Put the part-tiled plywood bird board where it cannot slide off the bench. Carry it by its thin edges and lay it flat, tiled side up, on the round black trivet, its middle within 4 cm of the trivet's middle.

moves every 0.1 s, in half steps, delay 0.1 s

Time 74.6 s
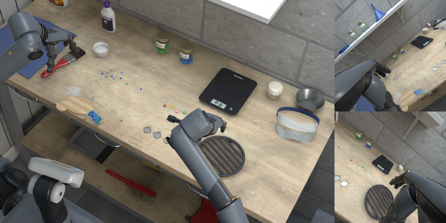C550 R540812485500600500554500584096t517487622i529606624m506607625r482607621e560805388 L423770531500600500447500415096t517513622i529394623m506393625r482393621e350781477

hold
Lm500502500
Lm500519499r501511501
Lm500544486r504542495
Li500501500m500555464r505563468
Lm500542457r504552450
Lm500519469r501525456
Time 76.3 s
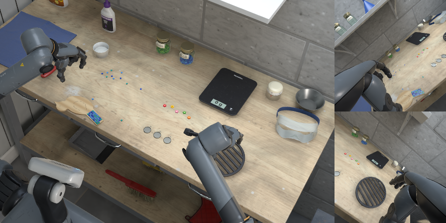C550 R556810468500600501554499584096t517487622i529606623m506607625r482607621e564804368 L429798540500600499440499420040t517493619i527416617m506456575r487460567e348793477

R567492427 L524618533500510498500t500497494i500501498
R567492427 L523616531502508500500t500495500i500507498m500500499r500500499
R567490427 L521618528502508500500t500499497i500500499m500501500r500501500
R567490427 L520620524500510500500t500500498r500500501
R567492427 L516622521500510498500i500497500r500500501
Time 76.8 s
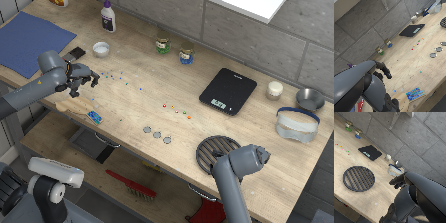C550 R573808450500600501554499584096t517487622i529606623m506607625r482607621e562801349 L434827547500600500434499425033t517488614i527420614m506456575r487460566e349804477

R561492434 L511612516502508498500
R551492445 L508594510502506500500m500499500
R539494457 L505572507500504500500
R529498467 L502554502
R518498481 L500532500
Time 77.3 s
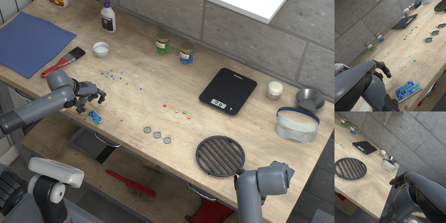C550 R587806434500600501554499584096t517487622i529606623m506607625r482607621e558803336 L437853551500600500429500430036t517489612i527418614m506456575r487460567e351816476

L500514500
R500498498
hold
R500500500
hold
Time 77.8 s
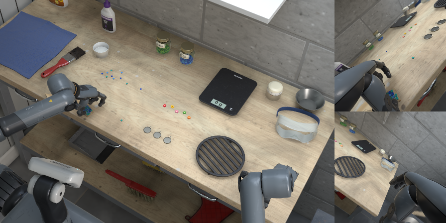C550 R588806433500600500554500584096t517487622i529606623m506607625r482607621e557804335 L437856551500600500429500429036t517489612i527418614m506456575r487460567e351818476

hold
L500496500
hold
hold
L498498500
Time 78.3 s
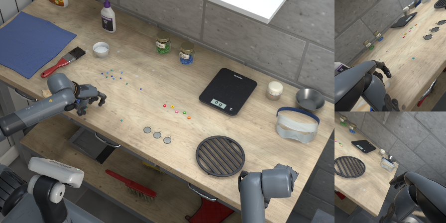C550 R588806433500600500554500584096t517487622i529606623m506607625r482607621e557804335 L437855551500600500429500429036t517489612i527418614m506456575r487460567e351818476

L493486507
L483476515500502500500
L463480532
L446490549500504500500
L438500555
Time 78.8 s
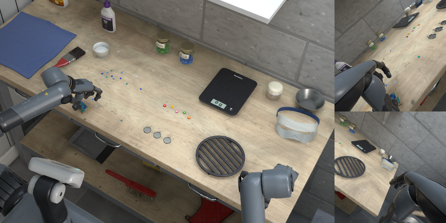C550 R588806432500600500554500584096t517487622i529606623m506607625r482607621e557804335 L429851557500600500428500431036t517489612i527418614m506456575r487460567e350815476

L441508554500504500500
L458518539
L478524520502502502500
L491518506
hold
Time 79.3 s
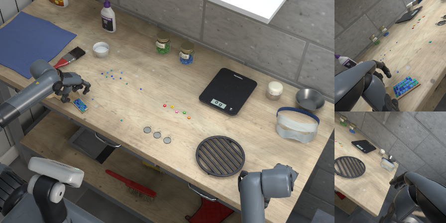C550 R588806433500600500554500584096t517487622i529606623m506607625r482607621e558804335 L419856566500600500426500433036t517489612i527418614m506456575r487460567e351816477

hold
L500500500
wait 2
L500502500
L500506498500500498500
L503510496
L503510496
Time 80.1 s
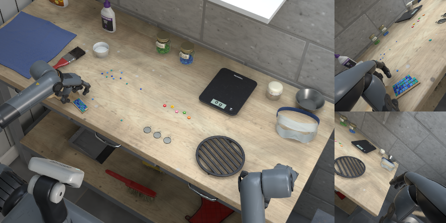C550 R588806433500600500554500584096t517487622i529606623m506607625r482607621e557804335 L419857566500600500426500433036t517489612i527418614m506456575r487460567e351816477

L503510496
L500512498
L500512500
L500512500
L500510500
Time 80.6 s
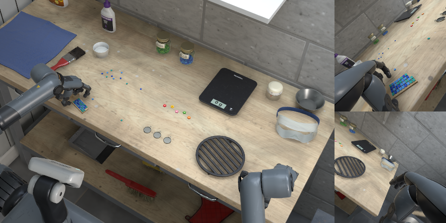C550 R588806433500600500554500584096t517487622i529606623m506607625r482607621e558804335 L420859565500600500426500433036t517489612i527418614m506456575r487460567e351817476

L500510500
L500510500
L500512500
L500500500
Lt500500501
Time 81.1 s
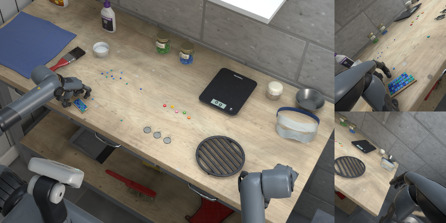C550 R588806432500600500554500584096t517487622i529606623m506607625r482607621e558804335 L420861565500600501426501433036t517489612i527418614m506456575r487460567e352818476

hold
hold
hold
hold
L500504500t500499500i500502500r500500499
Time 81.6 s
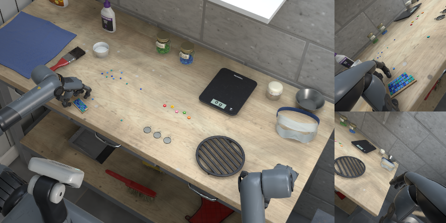C550 R588806433500600500554500584096t517487622i529606623m506607625r482607621e558804335 L420861565500600500426500433035t517489613i527418614m506456575r487460567e352818476

L500506500t500493499i499507499m500500498r500500498
L500508500t501484498i499515497m500500497r500500497
L500510500t501482497i499517495m500500497r500500497
Lt502478494i499519492m500500497r500500497
Lt501483495m500500497r500500497
Lt502482492i499515490m500500497r500500497
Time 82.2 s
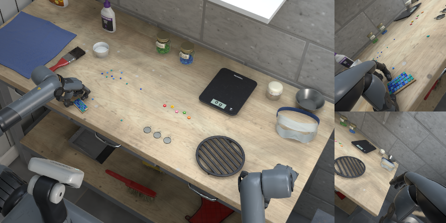C550 R588806432500600500554500584096t517487622i529606623m506607625r482607621e558804335 L420862565500600500426500432019t517479611i526430611m506456572r487460563e352818476

Lt502482490m500500497r500500497
Lt503480490i498518489m500500497r500500497
Lt504477490i498520490m500500497r500499498
hold
hold
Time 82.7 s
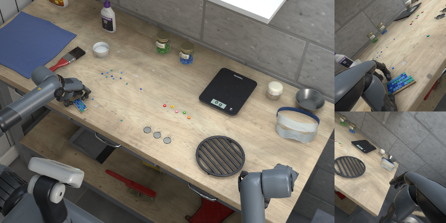C550 R588806433500600500554500584096t517487622i529606623m506607625r482607621e557804335 L420862565500600500426500432019t515478609i526430609m506456567r487460559e352819476

Lt506476490i499521489m500500498r500499499
L500500500498502502500
Lt506474489i498522488r500499499
L500500500500500500500
L500498500
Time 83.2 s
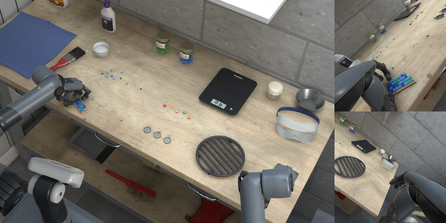C550 R588806433500600500554500584096t517487622i529606623m506607625r482607621e558804335 L420862565500600499426500433019t515478609i526430609m506456564r487458558e352818476

L500496500
L500490500
L500484500
L500478500
L500470500
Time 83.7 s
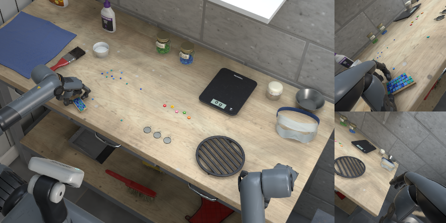C550 R588806433500600500554500584096t517487622i529606623m506607625r482607621e558804335 L420861565500600500426500433019t514478609i526430609m506456564r487458558e352818476

L500466500t508474489i498523488m500499499r500499499
L500464500
L500466500
L500472500
L500484500
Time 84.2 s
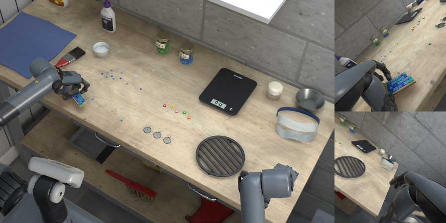C550 R588806433500600500554500584096t517487622i529606623m506607625r482607621e558804335 L420852565500600500426500433019t515478609i526430610m506455563r486457557e351815477

hold
hold
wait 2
L500502500
hold
hold
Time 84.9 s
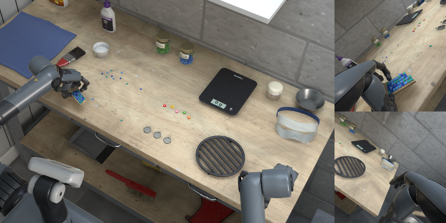C550 R588806433500600500554500584096t517487622i529606623m506607625r482607621e558804335 L420850565500600500426500433019t515478609i526430610m506455563r486457557e351814477

hold
L512490500
L527480499
L541470500
L553464498
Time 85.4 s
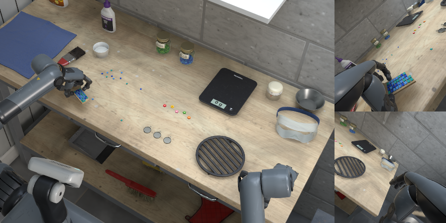C550 R588806433500600500554500584096t517487622i529606623m506607625r482607621e558804335 L424848565500600500426500433019t515478609i526430610m506455563r486457557e353814478

L571456493t508474488
L586452486
L594456477500504500500
L593464469500508500500
L593472463502508500500
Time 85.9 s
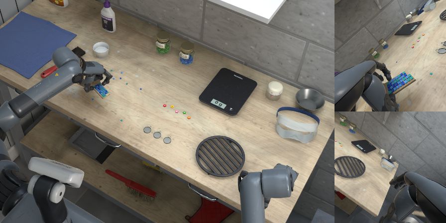C550 R588806433500600500554500584096t517487622i529606623m506607625r482607621e558804335 L445836562500600499425499434019t517478609i526429610m506455563r486457557e364813486

L592480456502510500500
L589488448500510498500
L588494444500510498500
L589498442500512500500
L586500443500510500500
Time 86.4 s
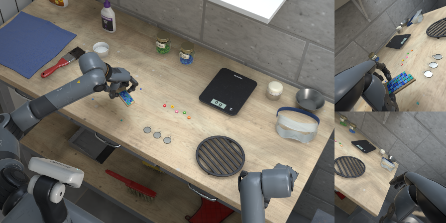C550 R588806433500600500554500584096t517487622i529606623m506607625r482607621e558804335 L470833549500600500419500441019t517478609i526429610m506455563r486457557e377815491

L586500443500510500500
L587498441500510500500e553500510
L587498441500510498500
L587500441500510498500
L587500441500512500500
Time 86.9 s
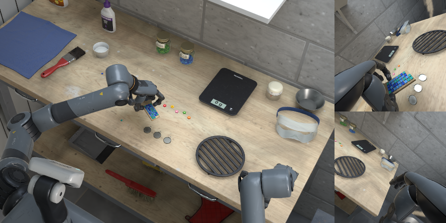C550 R588806433500600500554500584096t517487622i529606623m506607625r482607621e558804335 L494833533500600500414500449019t517478609i526429610m506455563r486457557e392816494

L584498443500512500500
L584498443500510500500
L587500441500510498500
L587500441500510498500
L586500443500510500500
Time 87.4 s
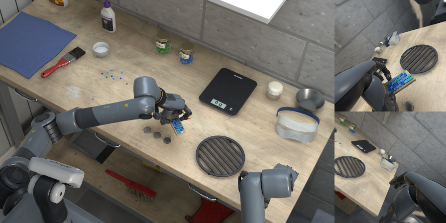C550 R588806433500600500554500584096t517487622i529606623m506607625r482607621e558804335 L521833516500600499409500459019t517478609i526429610m506455563r486457557e415816493

L586500443500510500500
L586502443500510498500
L586504443502510498500
L586504443502510498500e573476469
L586510445500510500500
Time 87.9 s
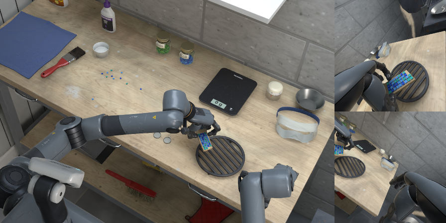C550 R588806433500600500554500584096t517487622i529606623m506607625r482607621e558804335 L545834500500600500405500468019t517478609i526429610m506455563r486457557e436811486

L585514449500510498500
L576518455500508498500
L562516463
L544514474
L530510483
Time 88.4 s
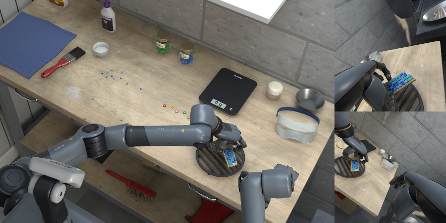C550 R589806432500600500554500584096t517487622i529606623m506607625r482607621e558804335 L564838489499600500404499474019t517478609i526429610m506455563r486457557e452806474

L516504493
hold
L500500502
hold
L498502502
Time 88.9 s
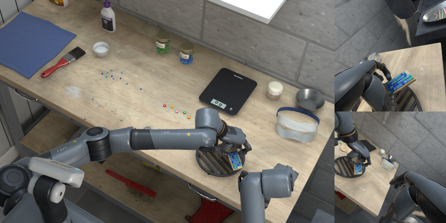C550 R588806433500600500554500584096t517487622i529606623m506607625r482607621e557804335 L566839488500600500404500474019t517478609i526429610m506455563r486457557e454806472

L498516502
L497532506
L497546507
L497550507
L497548506
